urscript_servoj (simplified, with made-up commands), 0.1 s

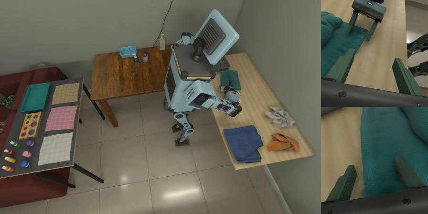R joints 70 12 -100 78 -110 15 -10, 444 130 823, 20 78 -59, 97 -24 1, 65. L joints 44 71 -46 102 -54 65 -81, 390 291 971, 0 -80 -59, -100 -1 0, 65. Torso joints 503. Base. Camera -337 -923 2207, 5 55 -83, 99 -15 -4
right: servoj([1.2181, 0.2178, -1.7457, 1.3560, -1.9199, 0.2616, -0.1755])
right: rq_move(105)
left: servoj([0.7609, 1.2454, -0.8095, 1.7732, -0.9492, 1.1278, -1.4211])
left: rq_move(105)
set_torso([0.503])
set_base([0.000, 0.000, 0.0000])

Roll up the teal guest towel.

right: servoj([1.2221, 0.2130, -1.7547, 1.3505, -1.9202, 0.2539, -0.1701])
left: servoj([0.7618, 1.2467, -0.8086, 1.7750, -0.9485, 1.1274, -1.4205])
